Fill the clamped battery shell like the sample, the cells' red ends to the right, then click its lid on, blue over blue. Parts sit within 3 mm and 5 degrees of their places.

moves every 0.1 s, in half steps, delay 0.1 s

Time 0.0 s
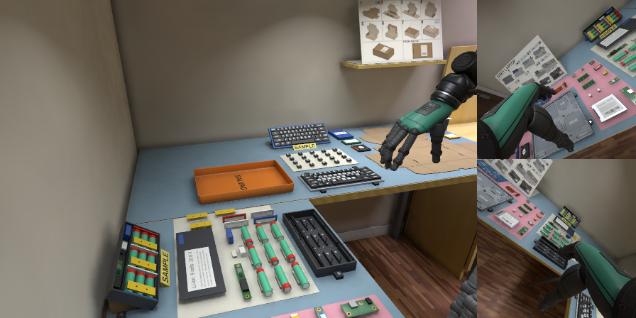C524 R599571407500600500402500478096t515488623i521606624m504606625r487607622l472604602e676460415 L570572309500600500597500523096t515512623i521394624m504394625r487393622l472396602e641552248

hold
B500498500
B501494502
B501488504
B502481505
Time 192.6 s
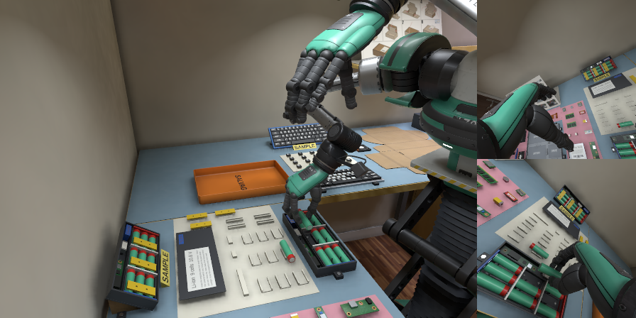C524 R539611411506599508402507480013t514531624i524559626m507560625r490542557l478541552e554549497 L531527365500600500590500543096t515512623i521394624m504394625r487393622l472396602e603524323

R511536497
R502522499e498504493
R500510500
hold
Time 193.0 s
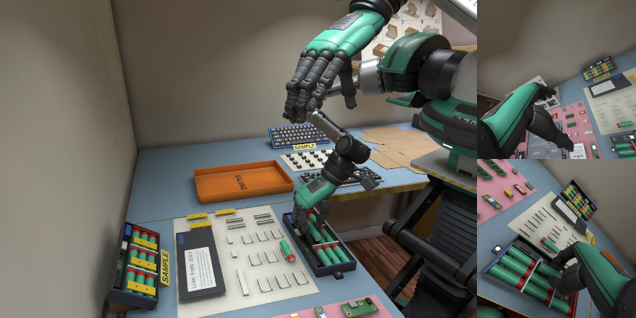C524 R543617409507599510402509481013t514531624i524559626m507560625r490543556l478542551e553553494 L531527365500600500590500543096t515512623i521394624m504394625r487393622l472396602e603524323

R500498500
hold
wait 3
R500500500500502500500
R500500500498506499500
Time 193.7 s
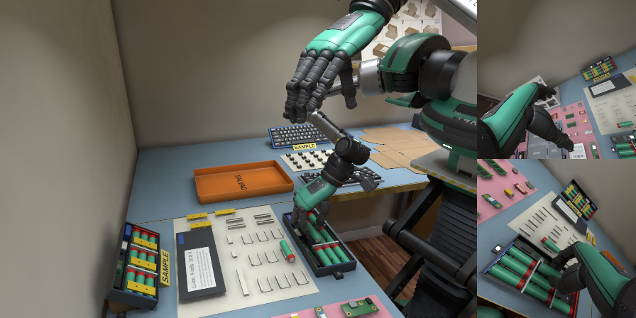C524 R543618409507599510402509481013t514531624i524559626m507560625r490543556l478542551e553552493 L531527365500600500590500543096t515512623i521394624m504394625r487393622l472396602e603524323

R500502500496508499500
R500502500494508498500
R500504500494506498500
R500504500
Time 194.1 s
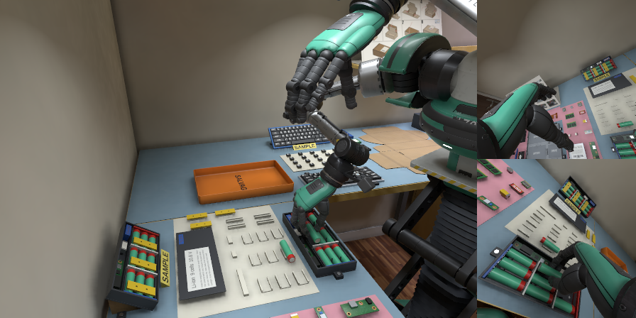C524 R543618409508599506402509485013t514531624i524559626m507560625r490543556l478542551e553553494 L531527365500600500590500543096t515512623i521394624m504394625r487393622l472396602e603524323

R500506500498502501500
R500508500494502500500
R501508502490500497500
R499506502488500497500t503513496i499491497
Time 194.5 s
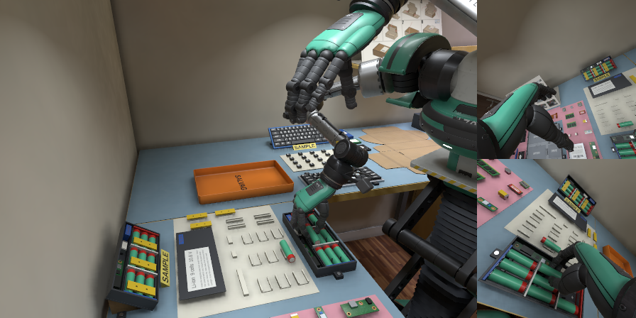C524 R543620409509600503401509487013t514531624i524559626m507560625r490543556l478542551e554553494 L531527365500600500590500543096t515512623i521394624m504394625r487393622l472396602e603524323

hold
R499502502496500501500
hold
R502500501
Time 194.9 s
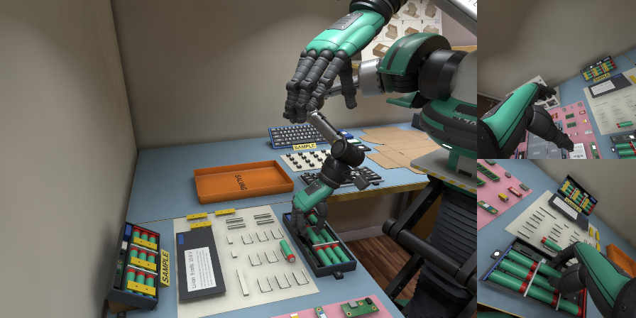C524 R543621409509600498401509486013t515531624i525559626m507560625r490543556l478542551e555553497 L531527365500600500590500543096t515512623i521394624m504394625r487393622l472396602e603524323

hold
hold
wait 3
R500498500t503512497i498493497m499496499
R500496500t501505499i499497499m500498500
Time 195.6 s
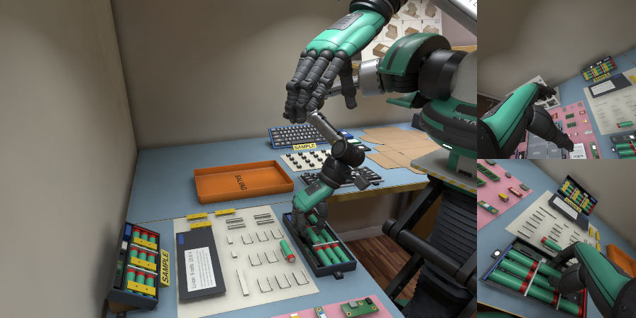C524 R543621409509600498401509486013t515531624i525559626m507560625r490543556l478542551e555553498 L531527365500600500590500543096t515512623i521394624m504394625r487393622l472396602e603524323

R500488500t500499500i500501500m500501500
R500478500t500499500
R497464497t500499500i500502500m500502500
R490456493502500501500t500498500i500502500m500503500
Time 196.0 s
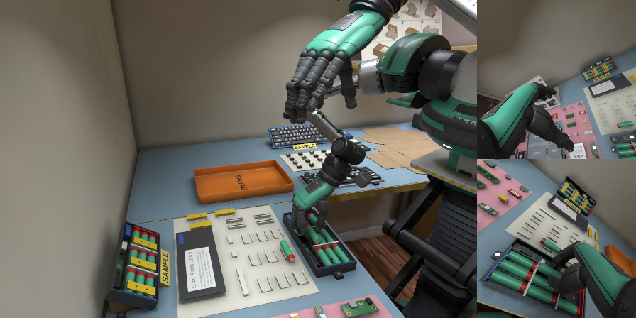C524 R543619409509600498401509486016t515529625i525560626m507561625r490543556l478542551e555553498 L531527365500600500590500543096t515512623i521394624m504394625r487393622l472396602e603524323

R471468479503496505500t500495500i500507500m500505500r500499502l500499501
R450488464504494507500t500497500i500507500r500499504l501497503e482494468
R438506455503492509500m500503500l500499504e482500457
R434514455503494511500i499502500r500499506l500499503e483504458
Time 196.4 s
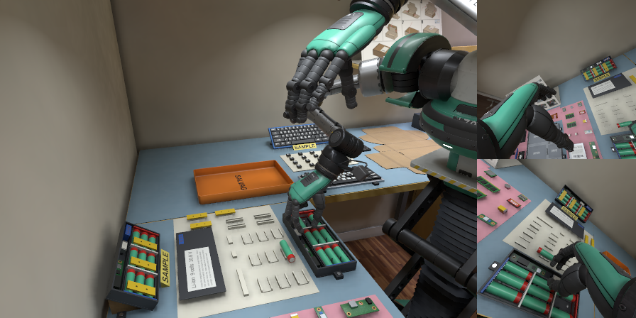C524 R536613404506600500402506483026t515526625i525567626m507566625r490541559l478540553e552551492 L531527365500600500590500543096t515512623i521394624m504394625r487393622l472396602e603524323

R451526467502494509500i499500499l500501504
R470530481r500499505l501499504
R488526492r500500502l501499504
R496516499499500502500r500500502
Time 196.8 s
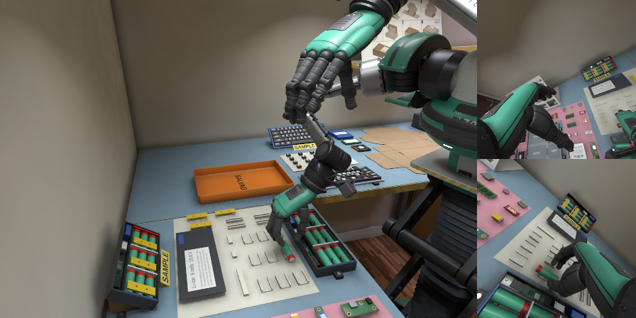C524 R527617398502600502402502480026t515526625i524567625m507567625r490540564l478540557e551552487 L531527365500600500590500543096t515512623i521394624m504394625r487393622l472396602e603524323

R500508500
hold
hold
hold
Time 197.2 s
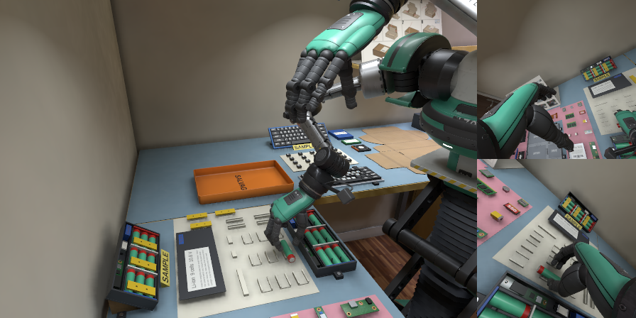C524 R526620398501600501402501480026t515526625i524567625m507567625r490540566l479539559e551554487 L531527365500600500590500543096t515512623i521394624m504394625r487393622l472396602e603524323

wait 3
R502502501
R502508501
R502518501
R502524501
R502522499500502500500
